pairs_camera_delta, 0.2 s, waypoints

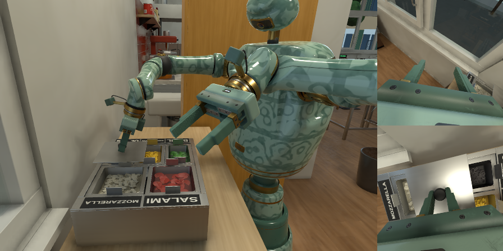R -225 70 792, -35 89 29, -10 -35 93, 27. L 2 21 404, -72 63 -30, -57 -30 76, 72. Base. Camera 541, 2 -94 -34

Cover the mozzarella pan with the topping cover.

R: position x=+6 y=+16 z=-39 rotation rx=+0.0 ry=+0.3 rz=+0.6 grip=-27 | L: position x=+0 y=+0 z=+0 rotation rx=+0.0 ry=+0.0 rz=+0.1 | base forward=+0 left=+0 turn_left=+0.0
